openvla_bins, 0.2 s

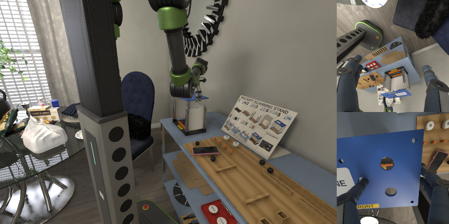R 183 -108 1173, 1 94 33, 33 31 -89, 105, tips 0 -60 146, 12 62 147, -12 62 147. L -425 -264 1296, 33 91 23, 29 -33 90, 126, tips 0 75 145, 12 -74 147, -12 -74 147. Base. Camera 582, -2 -94 -34

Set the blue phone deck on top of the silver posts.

128 136 131 128 128 128 182 128 128 128 128 128 128 128 128 128 128 128 128 128 128 128 255 128 128 128 128 128 128 128 128 128 128 128 128
